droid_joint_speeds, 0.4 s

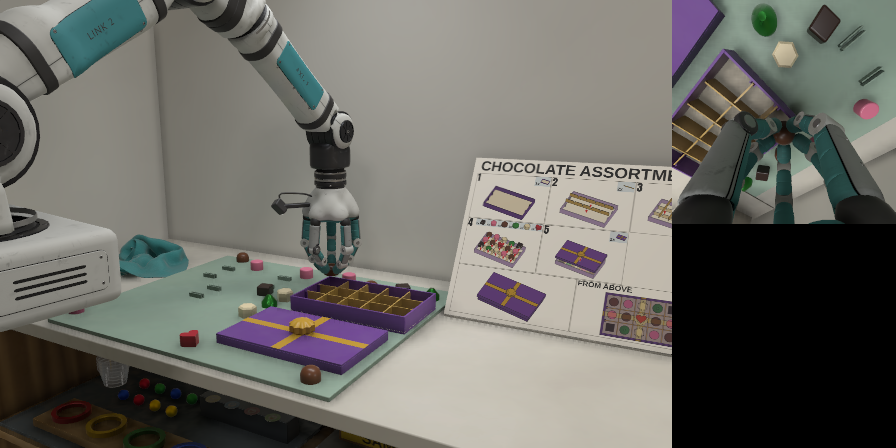R joints -4 50 80 1 49 0, 689 50 70, 0 1 -100, 100 7 0, 21, tips 0 -18 146, 18 -6 147, 11 15 146, -11 15 147, -18 -6 147. Torso joints 734. Base. Camera -185 -714 401, 74 64 -21, 65 -76 -1

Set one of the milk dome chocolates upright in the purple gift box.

[0.02, 0.01, 0.02, 0.00, -0.03, -0.02, 0.96, 0.000, 0.000, 0.000, 0.000, 0.000, 0.000, 0.000, 0.000, 0.000, 0.000, 0.000, 0.000, 0.000, 0.000, 0.000, 0.000, 0.000, 0.000, 0.000]
